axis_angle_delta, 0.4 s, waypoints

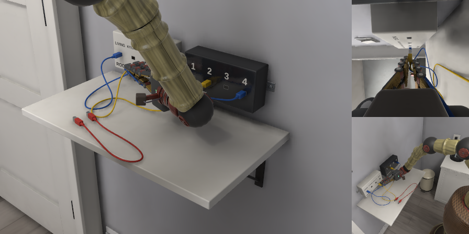R 715 182 100, 17 99 0, 1 0 -100, 11. Camera -1 -715 582, 61 63 -48, 72 -70 0

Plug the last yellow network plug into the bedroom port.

position: 0.8 0.1 0.0; rotation: 0.66 0.64 -0.39 0.1; gripper: 0.0
